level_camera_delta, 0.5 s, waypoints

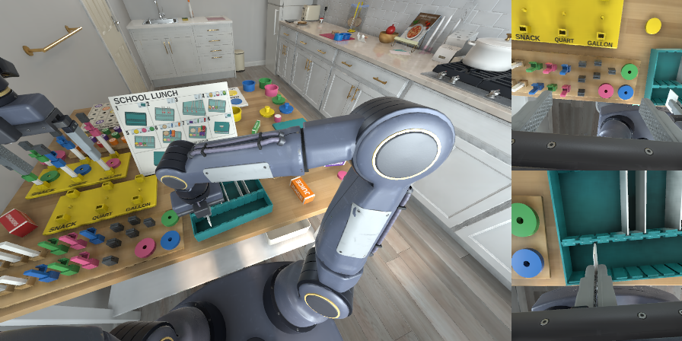R -141 446 232, -4 99 10, 92 0 40, 2. L -395 246 242, 0 100 0, 95 0 32, 110. Base. Head -19 49. Camera 543, 0 75 66, 100 0 0

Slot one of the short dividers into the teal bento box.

R500509499500499500499 L500500500500500500500 B500500500
